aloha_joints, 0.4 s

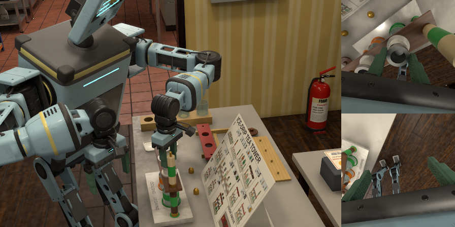R joints 116 58 -85 118 -82 98 -114, 419 -270 317, 0 0 -100, -10 -100 0, 110. L joints 106 17 -93 106 -95 87 -91, 403 16 206, -1 0 -100, 0 -100 0, 42. Torso joints 459. Base. Camera 1175 -930 1055, -55 69 -48, 80 60 -6
[1.843, 0.300, -1.619, 1.852, -1.650, 1.526, -1.588, 0.38, 2.023, 1.019, -1.481, 2.063, -1.437, 1.702, -1.989, 1.00, 0.459, 0.000, 0.000, 0.000]

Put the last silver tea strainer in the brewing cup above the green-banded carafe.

[1.829, 0.299, -1.631, 1.849, -1.668, 1.514, -1.588, 0.33, 2.023, 1.019, -1.481, 2.062, -1.437, 1.702, -1.990, 1.00, 0.459, 0.000, 0.000, 0.000]
